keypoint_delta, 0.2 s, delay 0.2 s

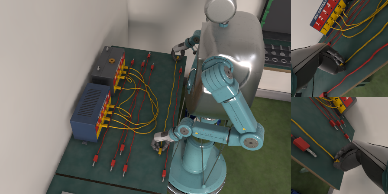R 249 1252 1514, 2 99 12, -98 0 19, 8, tips 15 35 124, 24 58 125, 7 58 125. L 110 1251 809, -2 99 -12, 98 0 -20, 10, tips 15 -32 125, 24 -56 126, 6 -59 125. Base. Camera 2048, 2 73 68, 100 -3 0

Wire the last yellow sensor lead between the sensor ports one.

R500499500493500501508500498t502514496i499494498m499493497 L501502499491499502511499498t501485495i498506496m500506498 B500500500
